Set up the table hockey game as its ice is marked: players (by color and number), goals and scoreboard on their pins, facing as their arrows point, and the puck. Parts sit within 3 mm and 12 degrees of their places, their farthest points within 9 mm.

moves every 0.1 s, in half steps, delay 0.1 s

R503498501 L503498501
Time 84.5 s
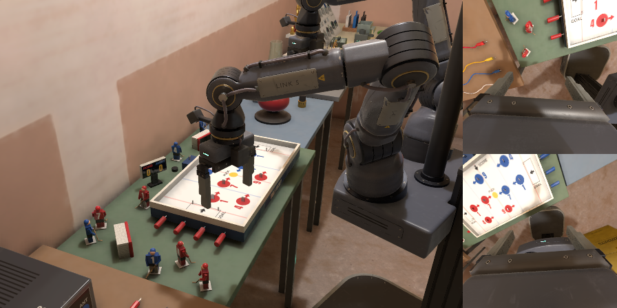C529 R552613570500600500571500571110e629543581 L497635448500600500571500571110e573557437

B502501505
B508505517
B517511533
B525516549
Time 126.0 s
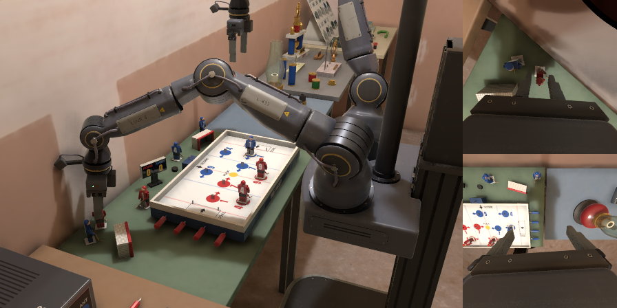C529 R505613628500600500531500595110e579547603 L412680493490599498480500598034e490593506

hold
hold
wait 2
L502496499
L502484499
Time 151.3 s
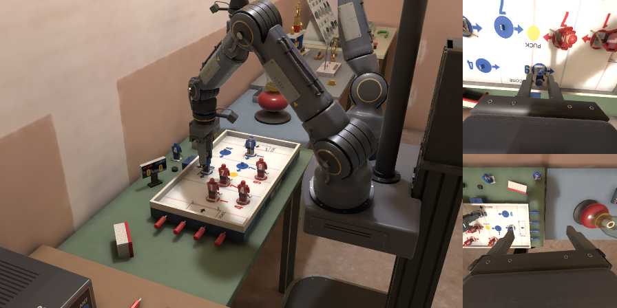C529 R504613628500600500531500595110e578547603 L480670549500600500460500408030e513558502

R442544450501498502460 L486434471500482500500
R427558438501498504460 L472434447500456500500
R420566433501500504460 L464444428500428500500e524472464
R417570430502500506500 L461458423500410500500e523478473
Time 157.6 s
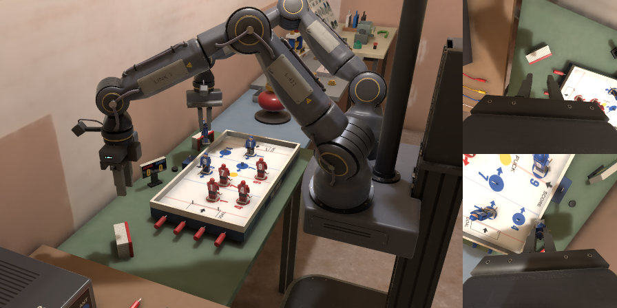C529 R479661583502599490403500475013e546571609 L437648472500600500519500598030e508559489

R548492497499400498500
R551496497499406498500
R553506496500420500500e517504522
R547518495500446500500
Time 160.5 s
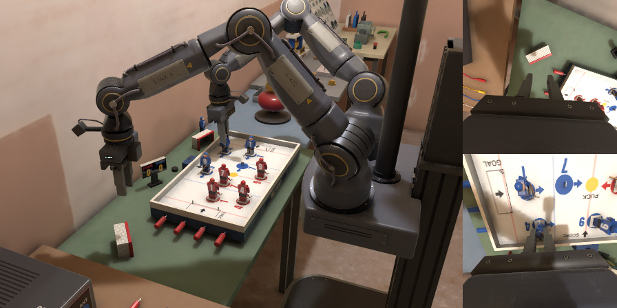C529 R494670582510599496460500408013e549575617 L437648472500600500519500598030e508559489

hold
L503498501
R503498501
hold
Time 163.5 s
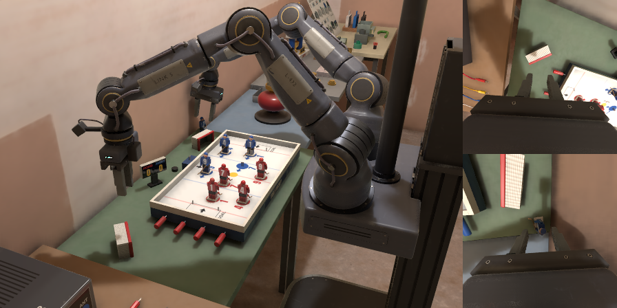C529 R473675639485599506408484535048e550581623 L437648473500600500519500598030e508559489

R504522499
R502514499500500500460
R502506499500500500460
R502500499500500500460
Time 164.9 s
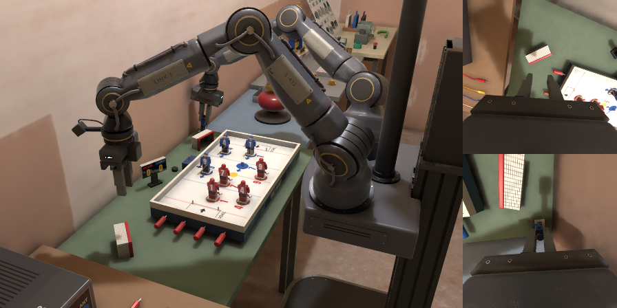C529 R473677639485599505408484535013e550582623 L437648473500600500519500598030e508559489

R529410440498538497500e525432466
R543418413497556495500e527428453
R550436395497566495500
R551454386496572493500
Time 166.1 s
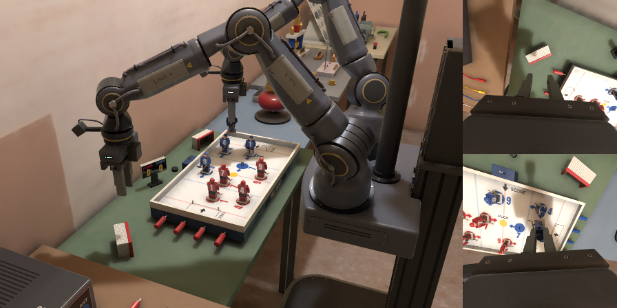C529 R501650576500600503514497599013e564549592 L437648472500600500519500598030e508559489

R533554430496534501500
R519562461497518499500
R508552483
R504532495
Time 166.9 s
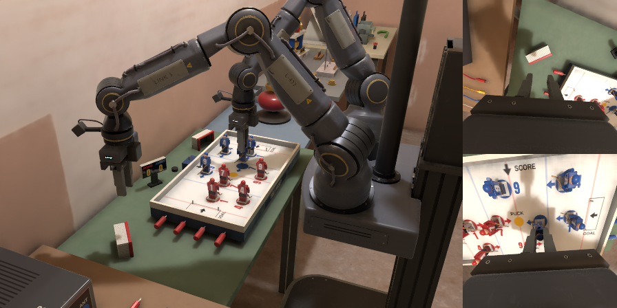C529 R508666559500600500540500591013e557551582 L437648472500600500519500598030e508559489

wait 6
R503500501
R503502501
R503506501
R503512501
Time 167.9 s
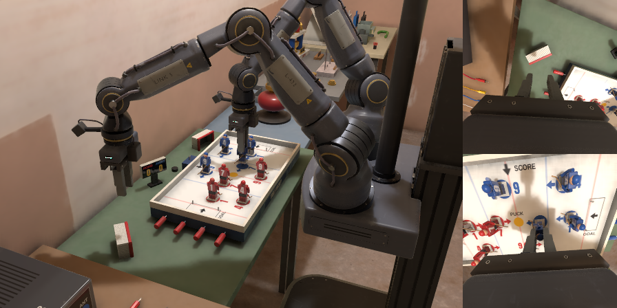C529 R508666559500600500540500592013e557551582 L437648472500600500519500598030e508559489

R501520502
R501524502
R503520501
hold
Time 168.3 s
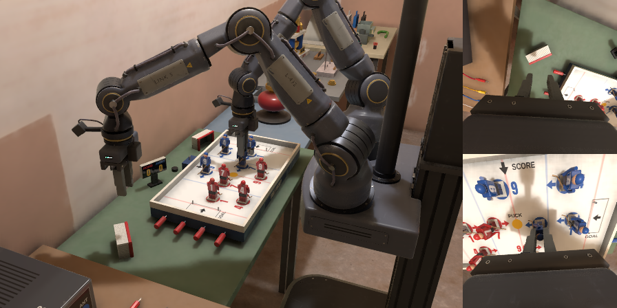C529 R508670559501600500540500592013e555552582 L437648472500600500519500598030e508559489

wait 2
R503508501
R503512501
R503506501
R503500501501500502517
hold
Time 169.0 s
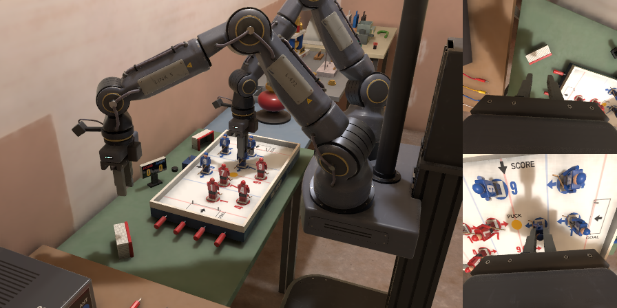C529 R508671559500600500540500592013e554553582 L437648472500600500519500598030e508559489

hold
hold
R502494499
R502482499
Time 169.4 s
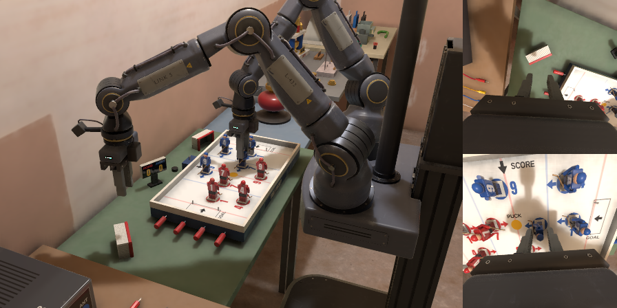C529 R508671559500600500540500592030e554553581 L437648472500600500519500598030e508559489

R499468503
R494456516500502500500
R482452534500504500540
R463462563500506500540
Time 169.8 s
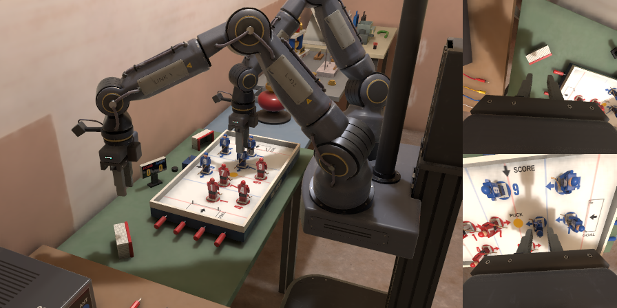C529 R507665560500600500541500591030e558550583 L437648472500600500519500598030e508559489

R446478592500510500540
R438492609500514500540
R437500612500516500540
R434508617500516500540
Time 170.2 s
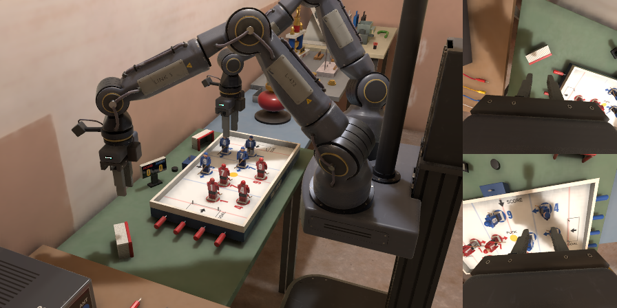C529 R496660577500600500547500588052e557553590 L437648473500600500519500598030e508559489

R435516611500514500540
R437530607501514502527
R445544594501514502500
R462558566501510502500
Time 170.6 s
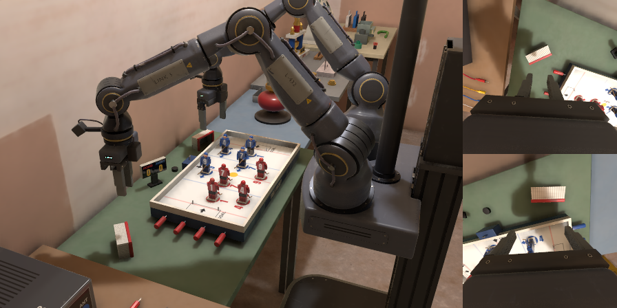C529 R482663602500600500556500583108e548563598 L437648473500600500519500598030e508559489

R478564539501506502500
R491550516
R499532503
R502514499
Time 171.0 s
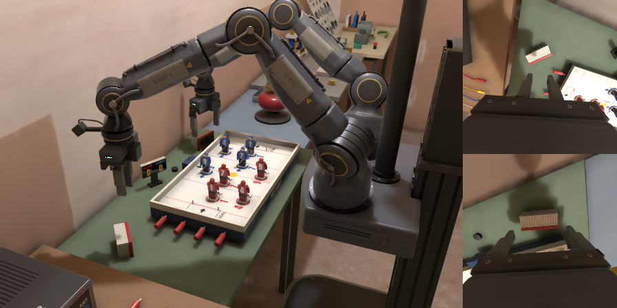C529 R476675612500600500561500579108e541573602 L437648473500600500519500598030e508559489

R502506499
hold
hold
hold
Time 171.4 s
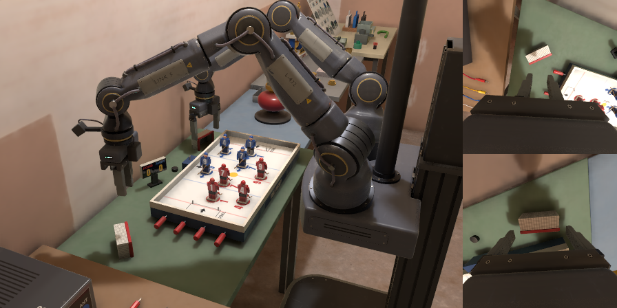C529 R476678611500600500561500580108e540574602 L437648473500600500519500598030e508559489

R502506499
R500516500
R501522502
R501522502
R503516501
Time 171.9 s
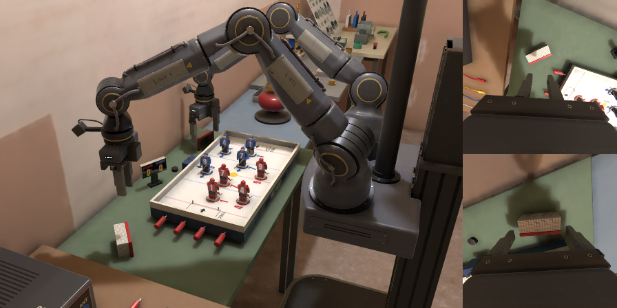C529 R476681611500600500561500580108e539576603 L437648473500600500519500598030e508559489

R502510499500500500460
R502504499500500500460
R502500499500500500460
R503498501500500500460
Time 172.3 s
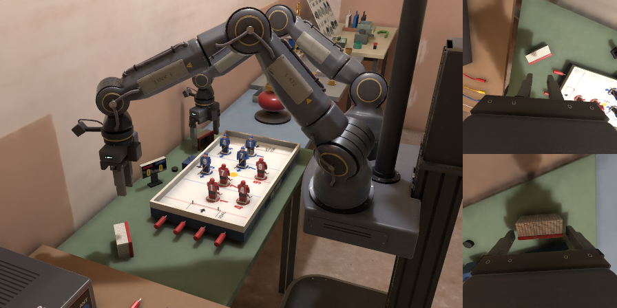C529 R476684611500600500561500580105e538577603 L437648473500600500519500598030e508559489

R503498501498500501460
R501498502498500501490
R500496500500500500490
R502484499500500500490
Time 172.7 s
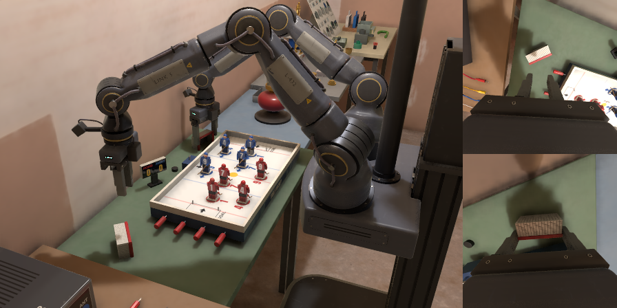C529 R476683612500600500561500579086e538577603 L437648473500600500519500598030e508559489

R505464497500504500500
R514432493500520500500
R527408487500540500500
R559410473500566500500e557424474
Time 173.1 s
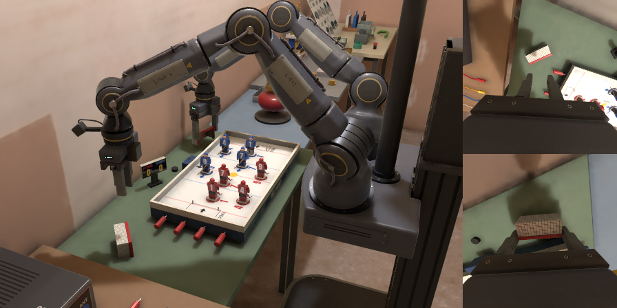C529 R477676611500600500566500575086e541572602 L437648473500600500519500598030e508559489

R588426458500588500500e572416464
R607458448500598500500e572424457
R617482441499600498500
R620500439499600498500
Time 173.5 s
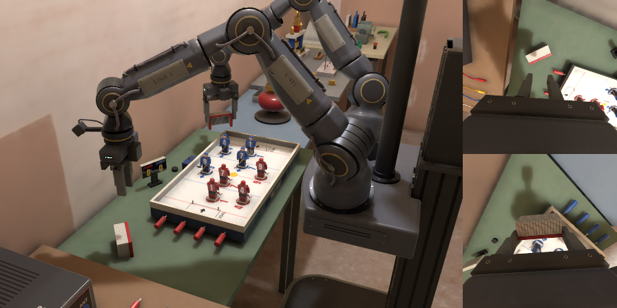C529 R493661603499600500596501527086e556555594 L437648472500600500519500598030e508559489

R610510446499588498500
R593524455499564498500
R565534468500534500500
R535534484500514500500
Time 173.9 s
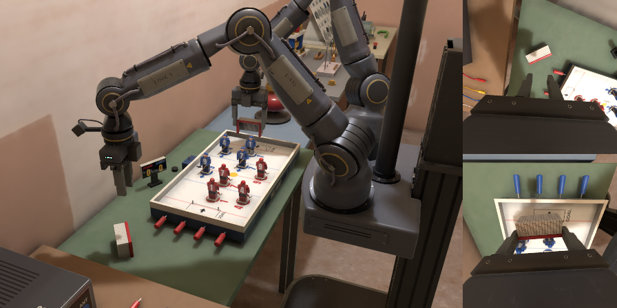C529 R516663591500600500594500465086e568546586 L437648472500600500519500598030e508559489

R514528496
R503518501
R502510499
hold
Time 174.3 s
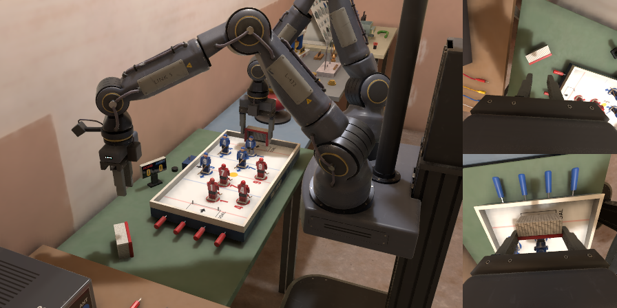C529 R520669589500600500591500459086e565546584 L437648473500600500519500598030e508559489

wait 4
R503500501
hold
hold
hold
R500500500
R500502500
R501506502
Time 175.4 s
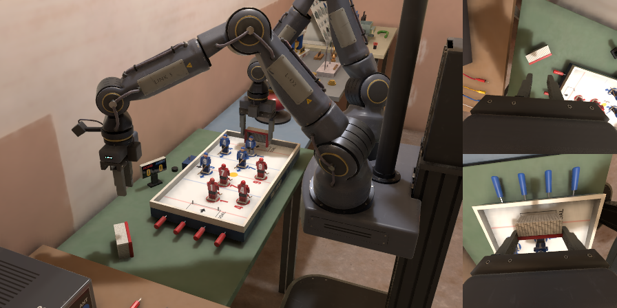C529 R520670589500600500592500460086e565547584 L437648472500600500519500598030e508559489

R503512501
R503520501
R502524499
R502516499
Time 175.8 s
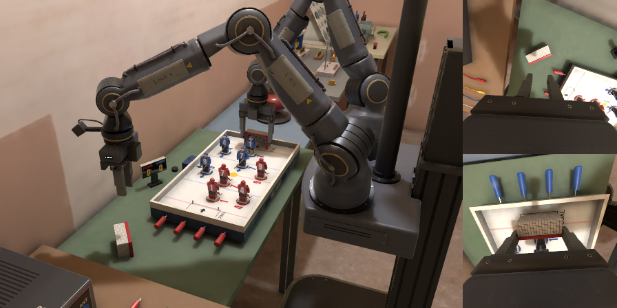C529 R520673589500600500592500460086e562548584 L437648472500600500519500598030e508559489

hold
hold
R503512501
R503516501
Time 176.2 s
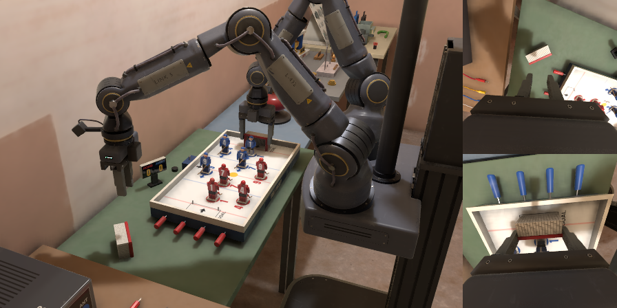C529 R520674589500600500592500460086e561549584 L437648472500600500519500598030e508559489

R503508501
R503502501500500500517
R503500501
hold
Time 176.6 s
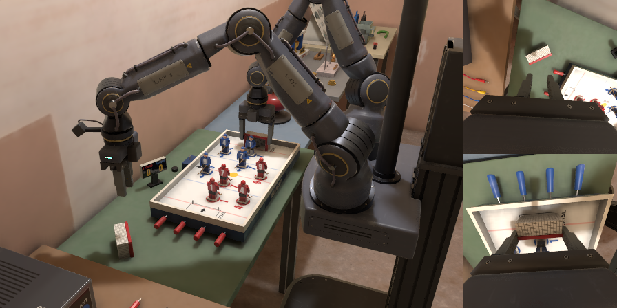C529 R520674589500600500592500460086e561549585 L437648473500600500519500598030e508559489

hold
hold
hold
R502496499 L502498499501500502540
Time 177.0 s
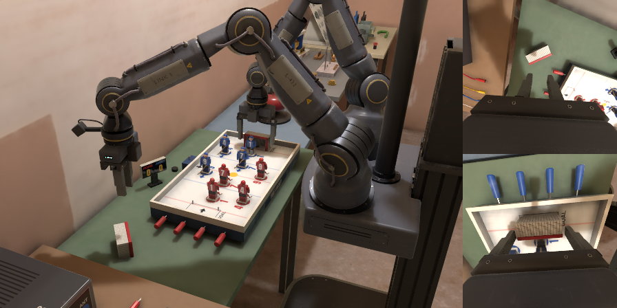C529 R520674589500600500592500460103e561549584 L437648472500600500519500598030e508559489

R502482499 L498504501501498502540
R506464501 L494516502500492500540
R519438511 L492542503500476500540
R538418520 L494568502500460500540
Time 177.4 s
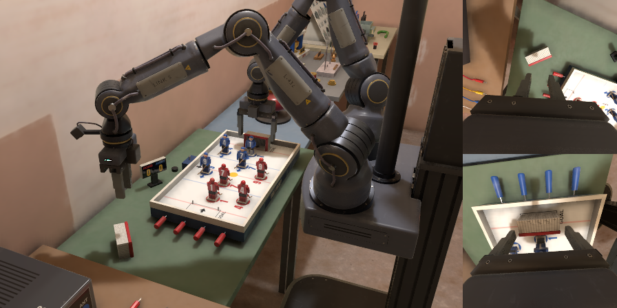C529 R520669590500600500592500460103e564547584 L436650473500600500514500599042e507560489

R563408533 L498586501500446500540
R578412542 L498592501498442501540
R578434542 L500578500498456501530
R567456535502500499500 L503562501500474500500
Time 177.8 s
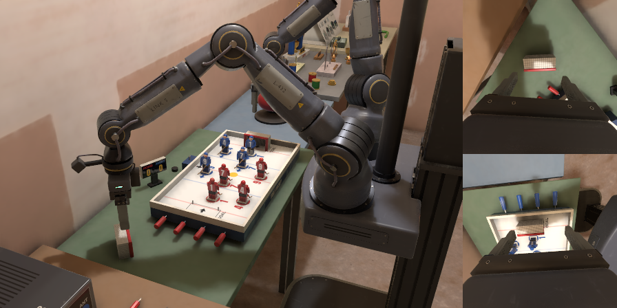C529 R534650597499600499592500460103e589540589 L435669473500600500476500597099e500569493

R546484525 L502542499501488502500
R526504514 L502526499
L500512500
L501504502500500500500
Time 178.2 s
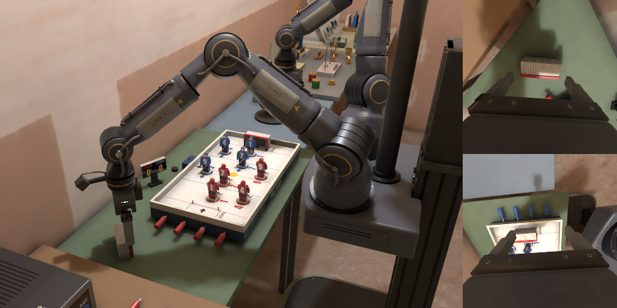C529 R542648601500600500592500460103e603540594 L435677473500600500468500595108e496574494

R502500499 Le497506507
L502498499
hold
hold
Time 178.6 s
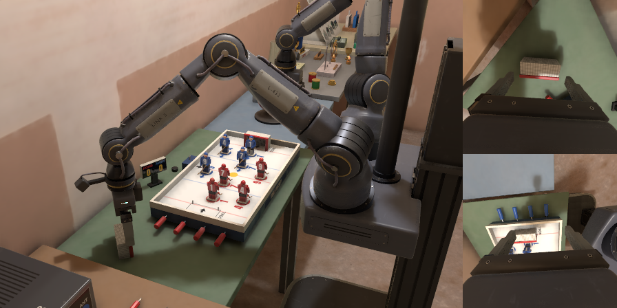C529 R542648601500600500592500460103e603540594 L435678473500600500468500595108e496575495

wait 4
L502508499
L502516499
L502522499
L502522499
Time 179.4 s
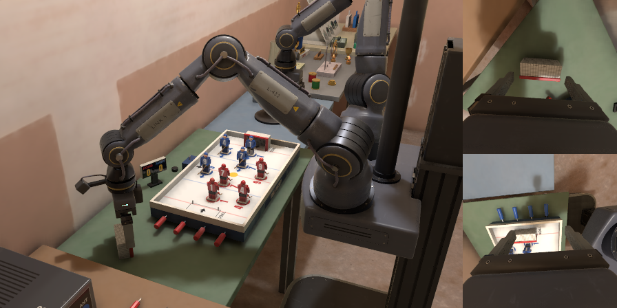C529 R542648601500600500592500460103e603540594 L435680473500600500468500595108e495576495

L502518499
R503498501 L500510500500500500460
L500502500500500500460
L503500501500500500460
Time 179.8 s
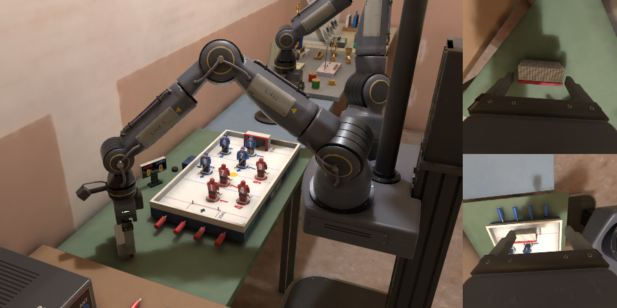C529 R542648601500600500592500460103e603540594 L435684473500600500468500595108e494578495

hold
L502498499500500500460
L502498499500500500460
L502496499500500500490
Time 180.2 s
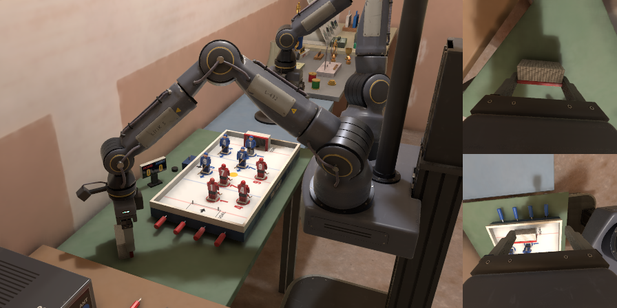C529 R542648601500600500592500460103e603540594 L435684473500600500468500595086e494578495

L503482501500500500490
L507466503501498502490
L527446516501488502500
L553434532500476500500
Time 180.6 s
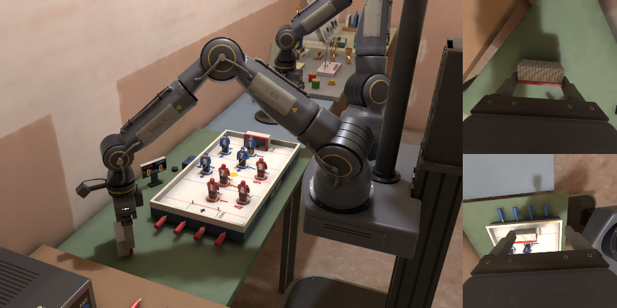C529 R542648601500600500592500460103e603540594 L435680473500600500468500595086e495576495

L580436552499458498500e573436552
L603448564499442498500e585440566
L610462568500436500500e592446566
L614472570500436500500e597456563
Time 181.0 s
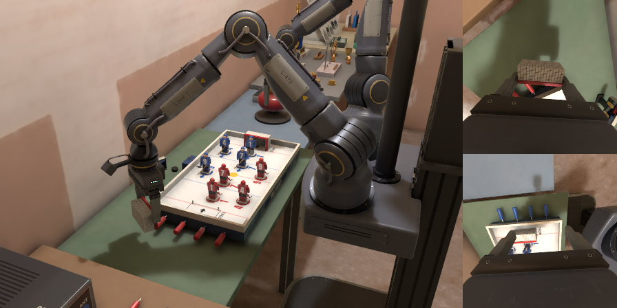C529 R542648601500600500592500460103e603540594 L451668483500600500442500581086e510562504

L610482568501440497500e594470558
L605488564501444497500e592478554
L584504550500462500500e568490541
L560518537500480500500e542498530
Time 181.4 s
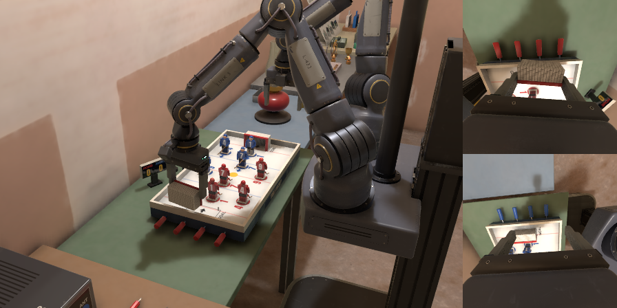C529 R542648602500600500592500460103e603540594 L473664497500600500413500549086e530554516

L531526518
L511526505
L502520499
L502510499
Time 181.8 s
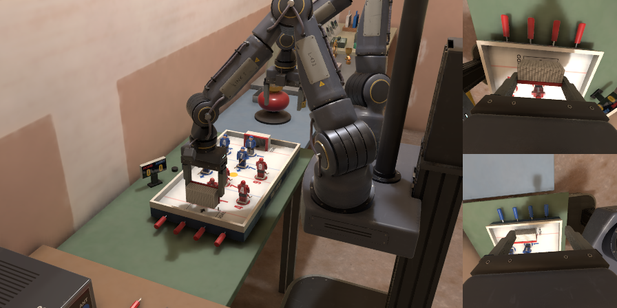C529 R542648602500600500592500460103e602540594 L482668502500600500409500541086e535555520

hold
hold
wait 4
L500500500500498500500
L500502500
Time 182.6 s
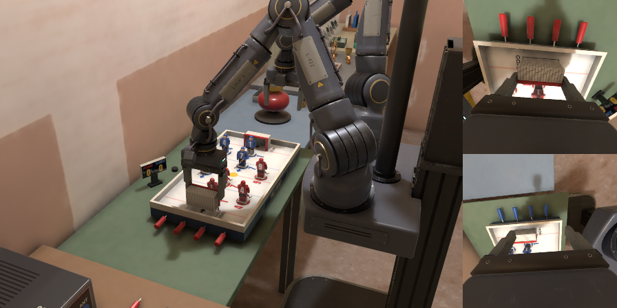C529 R542648602500600500592500460103e602540594 L482670502500600500409500541086e534555520

L502506499
L502512499
L502520499
L502526499
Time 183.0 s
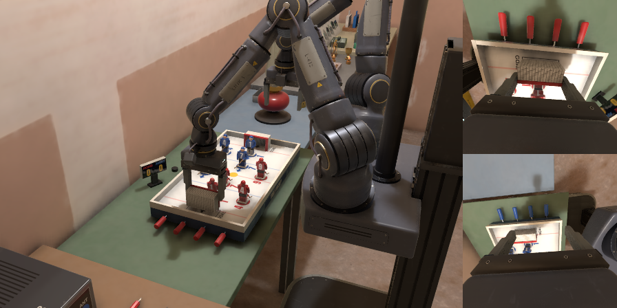C529 R542648602500600500592500460103e602540594 L481671503500600500408500540086e533556521

L502516499
L502506499
hold
hold
L500512500
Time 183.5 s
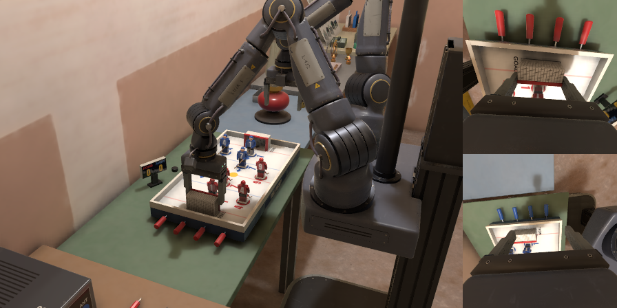C529 R542648602500600500592500460103e602540593 L482674502500600500408500540086e530557521

L502514499
L502508499
L502502499500500500517
hold
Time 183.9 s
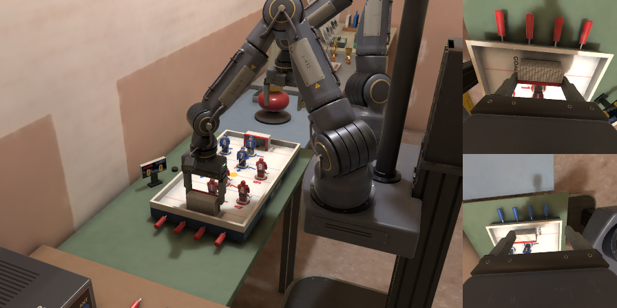C529 R542648602500600500592500460103e602540593 L482674502500600500408500540086e530557521

L502500499
hold
L502494499
L502484499
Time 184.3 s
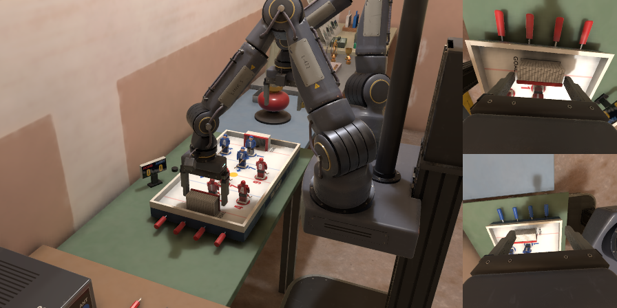C529 R542648602500600500592500460103e602540594 L482674503500600500408500540103e531557521

L498470501
L489456509
L478446524500504500460
L454452550500512500460
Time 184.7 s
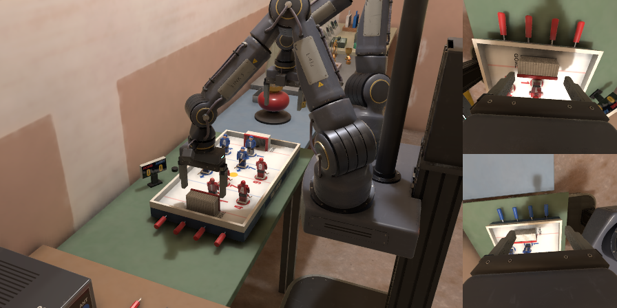C529 R542648601500600500592500460103e602540594 L480667504500600500408500540103e534555521

L431464573500520500460e489526527
L418474586500526500460e471538532
L416482590500530500460e460542527
L414488594501532502463e450548522
